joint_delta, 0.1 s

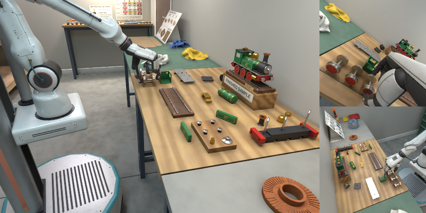R joints 10 -20 140 -14 18 7, 515 -71 888, 13 -3 -99, 96 -24 13, 43, tips 21 22 177, 22 111 178, 9 62 106, -14 57 94, -30 56 85. Torso joints 362. Base. Camera 131 -966 1260, 39 78 -48, 90 -44 1

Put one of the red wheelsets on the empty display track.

R500500500500500500492t500506500i500495500m500500500r500500500l500500501
